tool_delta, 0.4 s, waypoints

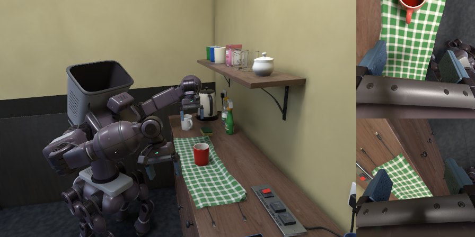R -74 457 719, 20 97 -16, -95 23 20, 94. L 51 419 1184, 3 93 -38, -99 -1 -12, 94. Camera 1509, -2 33 94, 100 6 0

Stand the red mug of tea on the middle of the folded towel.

R500500500 L435520425504489485500
